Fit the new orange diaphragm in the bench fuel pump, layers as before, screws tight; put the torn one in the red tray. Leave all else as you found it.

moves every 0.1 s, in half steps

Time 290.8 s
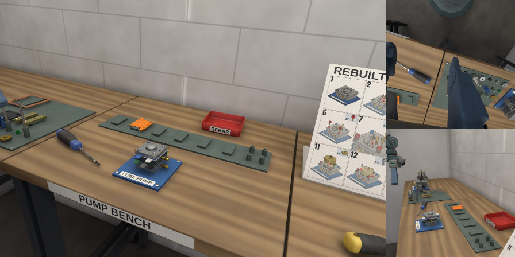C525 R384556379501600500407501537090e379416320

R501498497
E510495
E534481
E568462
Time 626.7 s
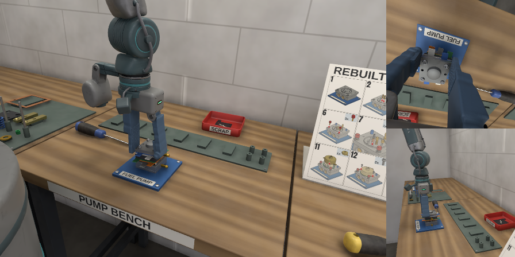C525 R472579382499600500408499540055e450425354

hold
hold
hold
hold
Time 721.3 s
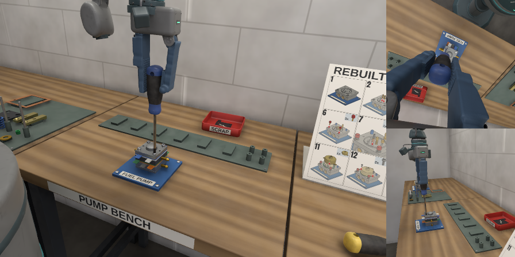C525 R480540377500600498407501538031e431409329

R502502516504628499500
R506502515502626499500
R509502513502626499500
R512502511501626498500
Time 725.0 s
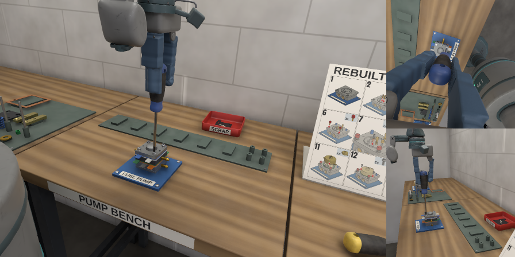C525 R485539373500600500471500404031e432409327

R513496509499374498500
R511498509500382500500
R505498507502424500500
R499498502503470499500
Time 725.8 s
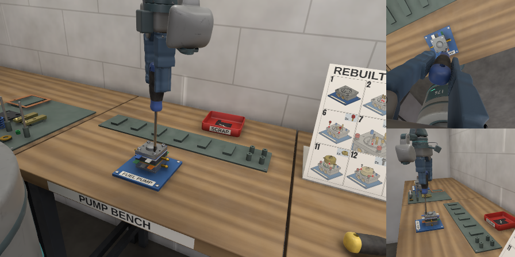C525 R487539375500600500548500412031e434410328

hold
hold
R497496501
R497498501
R497506501
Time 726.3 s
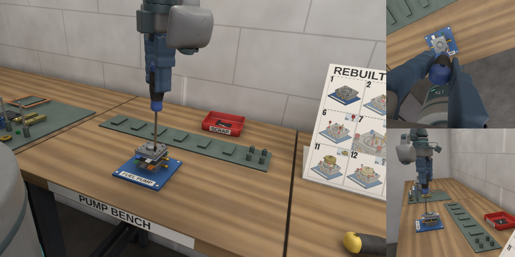C525 R487539376500600500548500412031e434410328

R497510498500508500500
R492508493502548501500
R486504488502594501500
R481502488502622501500
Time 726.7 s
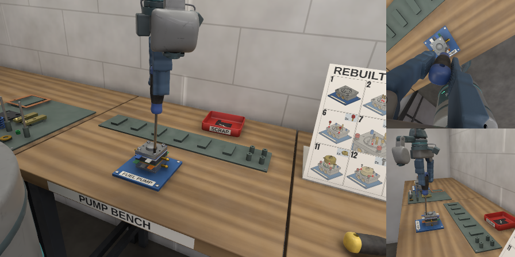C525 R487540374500600500518500402031e434410328

R479502492500628502500
R480502499500628502500
R480502501501626504500
R480502506502626504500
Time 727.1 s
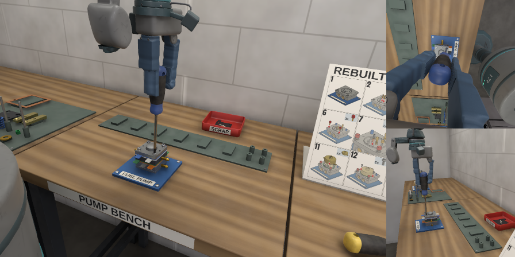C525 R483540374501600499434500425031e432409327

R481502509503628503500
R485502514502628501500
R489502515502628501500
R493502515504628501500
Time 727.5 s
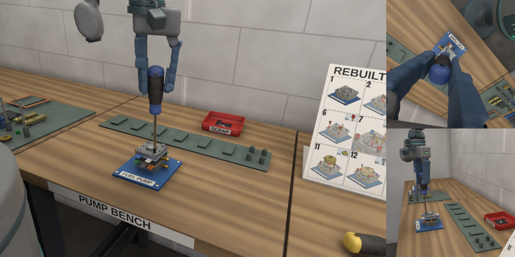C525 R480540376501600498400501494031e431409328

R497502516504628500500
R500502516502626499500
R506502515503626501500
R509502513503628500500
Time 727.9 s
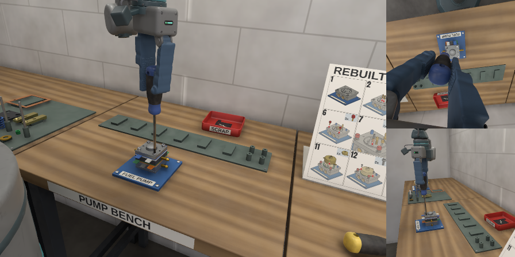C525 R481540379499600499441501581031e432410330

R510502510503628500500
R512502507501628498500
R516502503500628498500
R516502499502628498500
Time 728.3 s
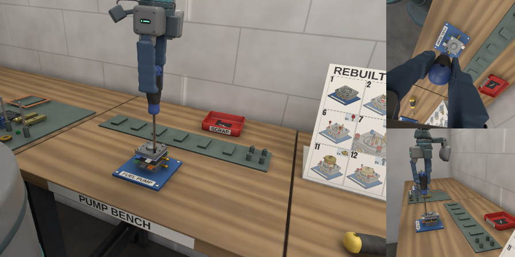C525 R483540381499600499527501596031e434411332

R515502496501626498500
R514502492499626498500
R514502488499628498500
R511502485498628499500
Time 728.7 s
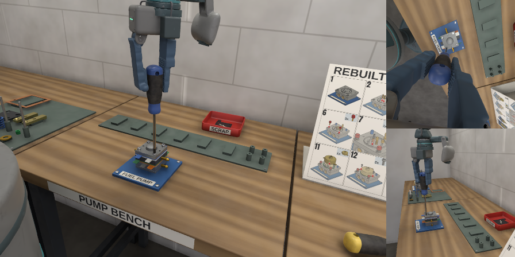C525 R487540380499600500592501539031e436411332

R507502483499620497500
R502502488498578498500
hold
hold
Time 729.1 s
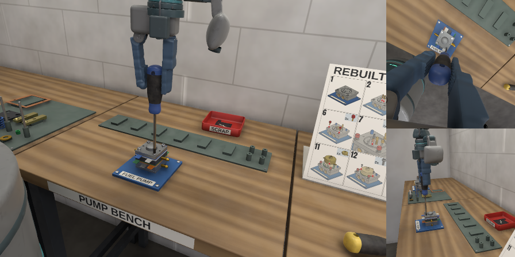C525 R488540379500600500599500483031e436411331

hold
R499494496500500500500
R499486496500494500500
R496486503500460498500
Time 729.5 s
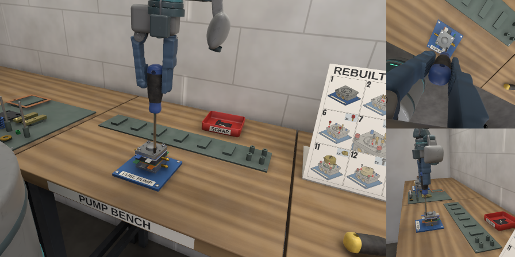C525 R488539378499600500599501484031e435411330

R491492507500424498500
R489496511500404498500
R487496511502400500500
R486496506502400501500
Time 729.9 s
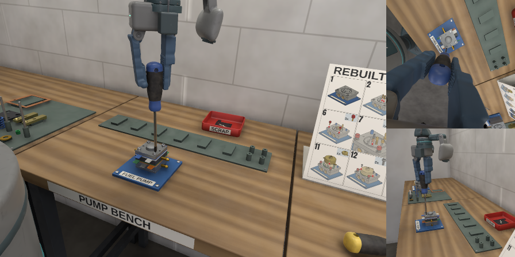C525 R487539381500600500590500544031e434410331

R485498504502400501500
R484498501501400498500
R483498499501398499500
R483496496500398500500
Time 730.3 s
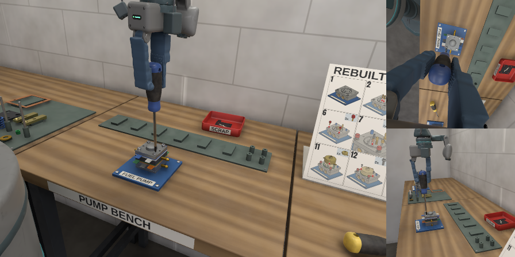C525 R484539381500600500539500592031e433410330

R484496493500406500500
R491498496500440500500
R494500496500476500500
hold
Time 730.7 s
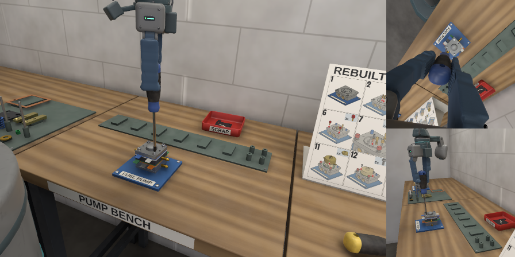C525 R482539381500600500495500600031e432410330

hold
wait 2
R498498500
R498504500
R498510500500504500500
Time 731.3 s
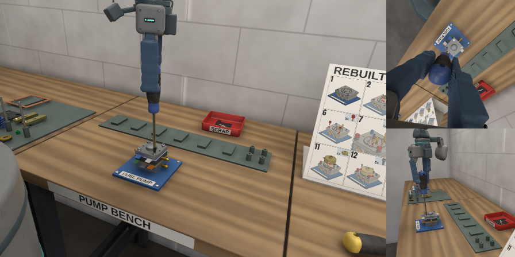C525 R482540381500600500495500600031e432410330

R502508500500526500500
R504504502500550500500
R508504502500566500500
R508502501500570500500
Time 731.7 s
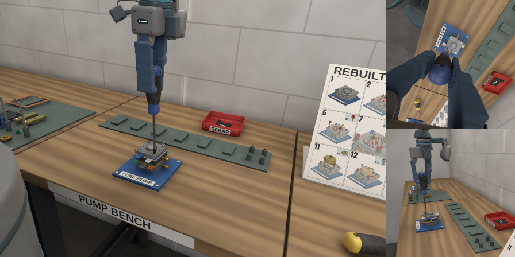C525 R483540382499600499530501595031e434410331

R508502498501570498500
R507502497501568497500
R507502496501568497500
R509502496500570500500
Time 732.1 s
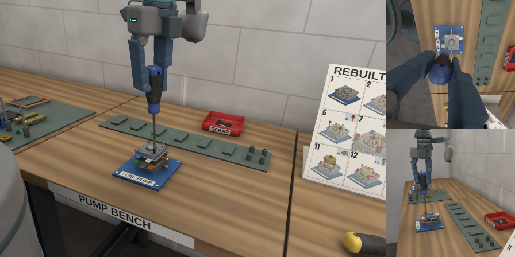C525 R485540381500600500566500575031e435411332

R509502495500570500500
R507502493500570500500
R505502493500570497500
R504502493499572497500
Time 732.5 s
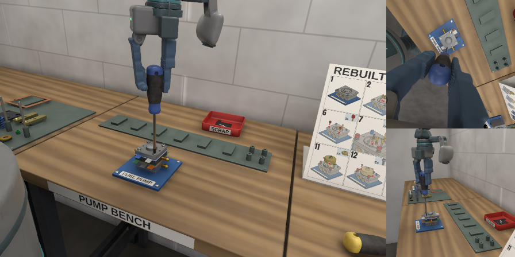C525 R487540380499600500596501529031e436411332

R504502491499572497500
R504502491500568500500
R501502492500552500500
R500500494500538498500
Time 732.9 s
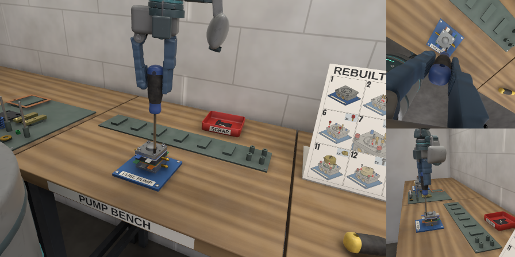C525 R488540379499600500599501490031e436411331

R498500494500528498500
R498498500500494500500
hold
hold
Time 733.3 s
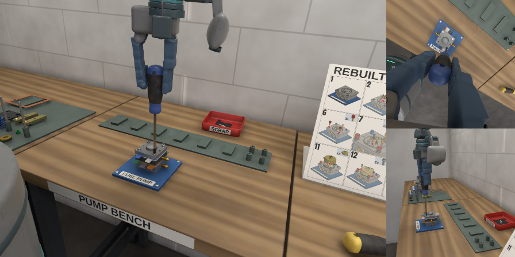C525 R488540379499600500599501490031e436411331

hold
hold
R496488496
R494480499502492498500
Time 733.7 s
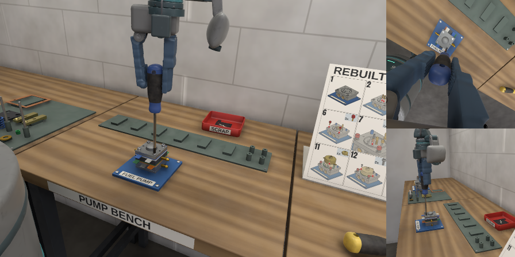C525 R488539379500600500600500490031e436411331

R488482503502454498500
R481490509500412498500
R476496513500388500500
R473498512502384500500
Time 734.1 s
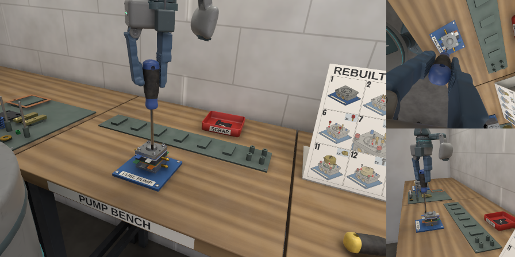C525 R484538381500600500587500550031e433410330

R473498507502384501500
R472496504501384498500
R473496500501384499500
R473498497502384499500
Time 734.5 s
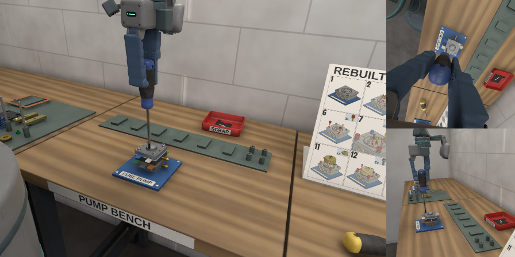C525 R479538382500600501522499597031e430409329

R475498494500384500500
R477498493500384500500
R481498490500384500500
R483498486500382500500
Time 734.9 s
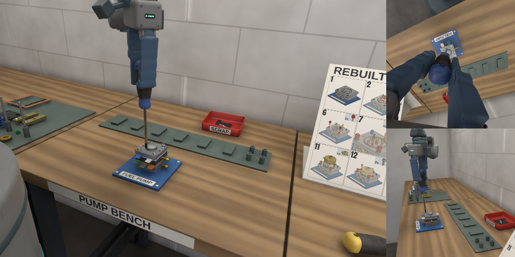C525 R475538381500600500443500582031e428408328

R485498485500382500500
R489496485501382498500
R494498485502384499500
R496498486499384498500
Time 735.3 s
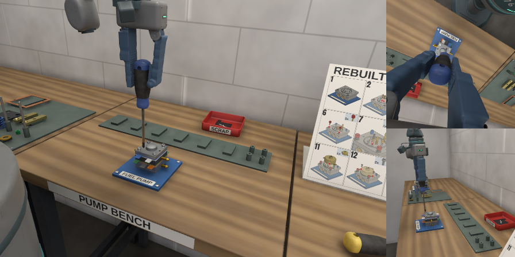C525 R473538378500600501401500513031e426408326

R499498488500384498500
R502496492500382498500
R505496493500382498500
R506498496501382498500
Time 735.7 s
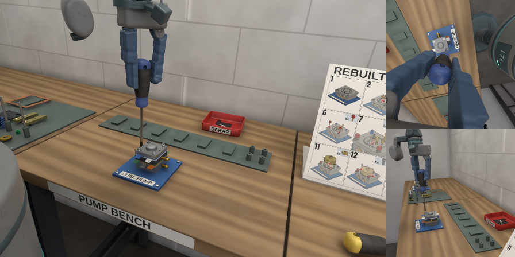C525 R474538377500600500424500435031e426408325

R507498500499384497500
R507498504500384497500
R509496506499382498500
R509498507500382500500
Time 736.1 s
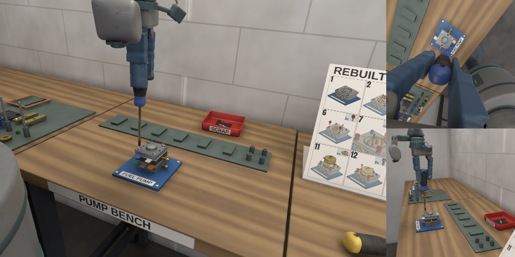C525 R476538378500600500497500400031e428408326

R511498509502384498500
R509498511502392498500
R504498507501428498500
hold
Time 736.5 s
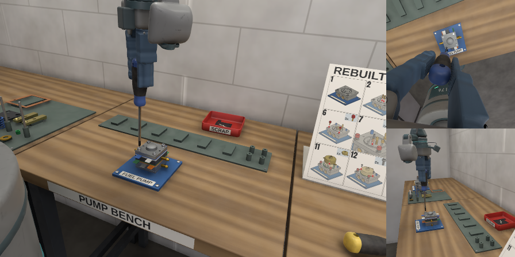C525 R478538380500600500556500417031e429409328

hold
R497498498502500501500
hold
hold
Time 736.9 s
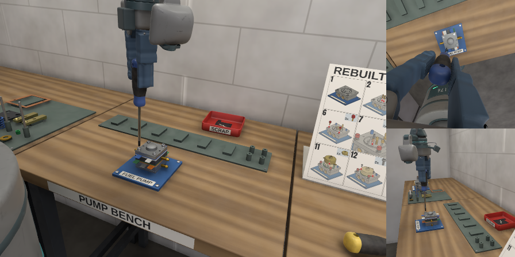C525 R478538380500600501556501417031e429409328

hold
R498498496
R496500495
R498504496
R498510496500508500500
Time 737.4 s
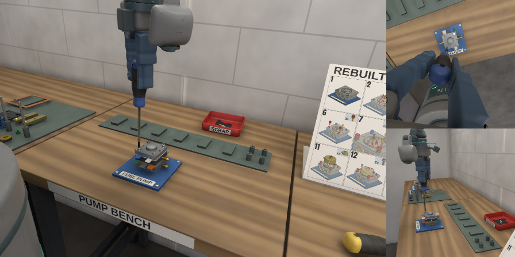C525 R478539379500600501556501417031e430409328

R493508493500548500500
R489504488498596499500
R483504489497622501500
R482504491498626501500
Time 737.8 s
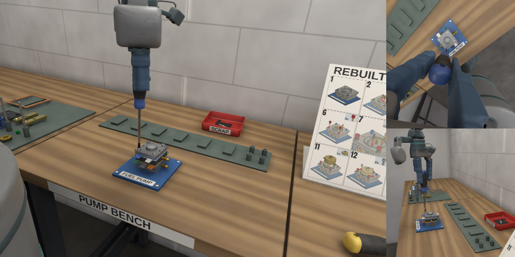C525 R476539378501600501504501400031e429408327

R480504495500626502500
R480504499500628502500
R482504503501628502500
R483504507501628502500
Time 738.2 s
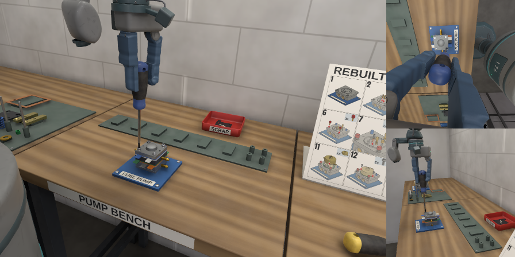C525 R473539378501600499425500434031e427408327

R486504509501628501500
R489504512502628501500
R494504515502628501500
R495504516502628500500
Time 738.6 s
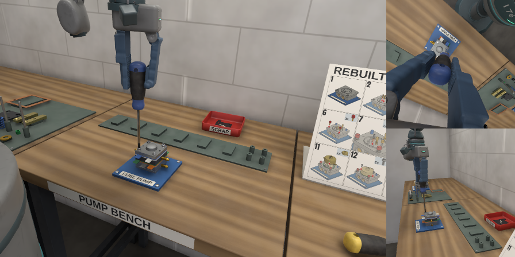C525 R471539380500600499402500518031e427408328

R501504516502628500500
R504504514502628499500
R509504513502628499500
R512504511501628499500
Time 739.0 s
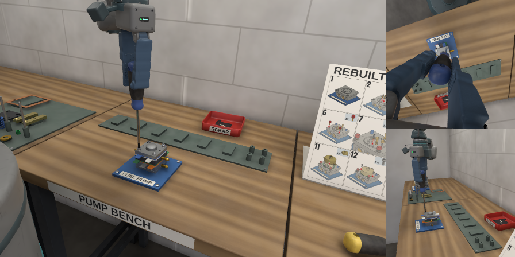C525 R471539384499600499453500588031e428409330

R514504508499628497500
R515504504499628496500
R516504501500628496500
R516504497500628498500
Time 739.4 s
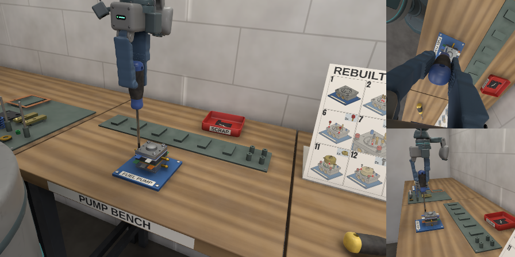C525 R474539385499600500529500596031e430409331

R517504493499628498500
R515502489499618498500
R508502491498576499500
R503502495499532497500
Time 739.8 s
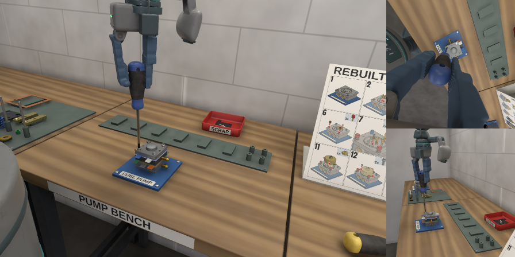C525 R477540384499600501591501542031e431410331

R499502497
hold
R499500497
R499494497
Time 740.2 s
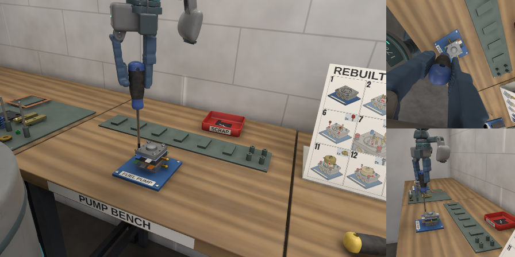C525 R477540384499600501593500536031e431410331

R499488497499492497500
R491486501499450497500
R486492503499404497500
R480496503500378500500
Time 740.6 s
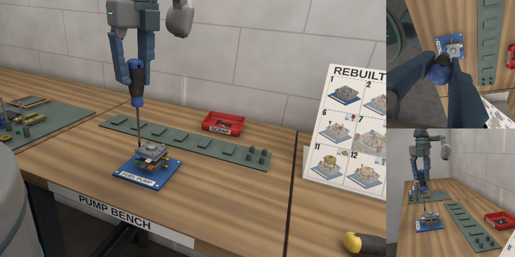C525 R475538385501600500569500573031e429409330

R480498502502374501500
R480498497501374502500
R482498493502376499500
R484496489502376500500
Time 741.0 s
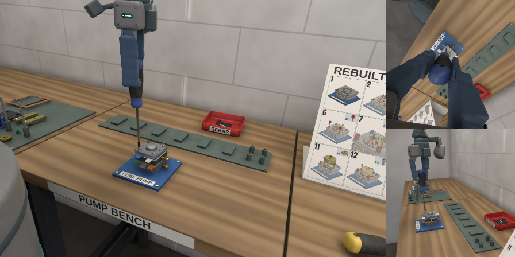C525 R472538384500600500487500599031e428409329

R487496484500374500500
R490498483500374500500
R494498481500374500500
R497498482500374500500
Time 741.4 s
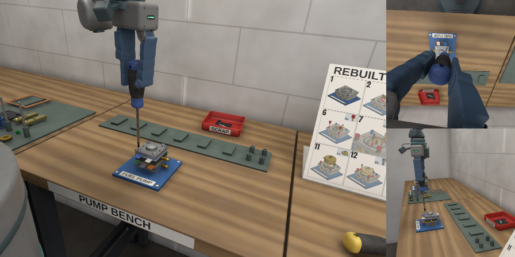C525 R470538382500600500421500561031e426408327

R501496482499372498500
R506498484499372498500
R509498486500374498500
R510498488500374500500
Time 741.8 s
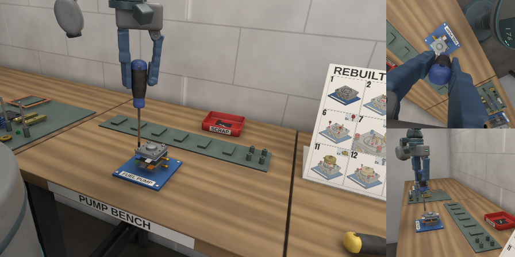C525 R472538378500600500406500465031e426408326

R513496491501374498500
R514498494501374498500
R515498497501374498500
R516498501499374498500
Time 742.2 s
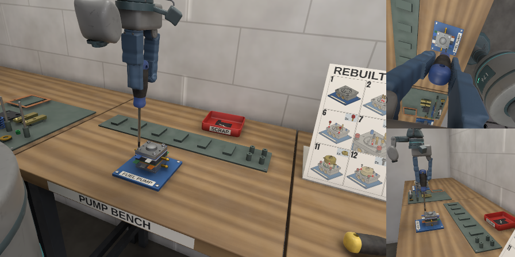C525 R475538377500600500459500409031e427408326

R513496505501374497500
R510496510502372498500
R510496510502382498500
R504498507501424498500
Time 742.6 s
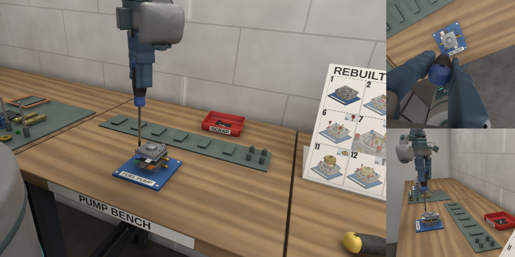C525 R478538380501600500551500414031e429409328

R499500502500470500500
R497498498500494500500
hold
hold
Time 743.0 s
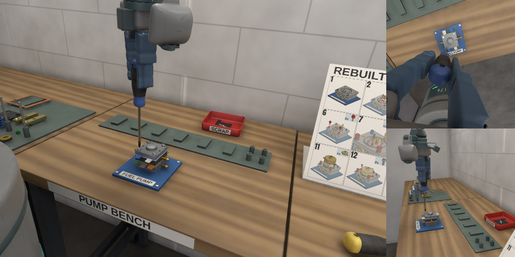C525 R478538380500600500556500417031e429409328

R498498499
hold
R497498501
R496498499500498500500
R496504499
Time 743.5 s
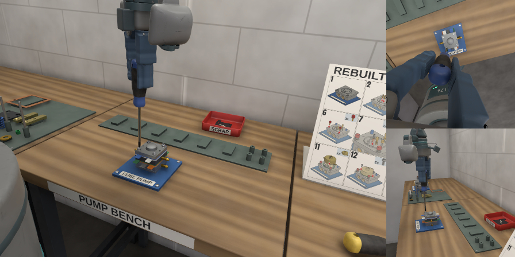C525 R478539380500600500556500417031e429409328

R497510498500508500500
R493508493502550501500
R489504488502596501500
R484502487499622502500
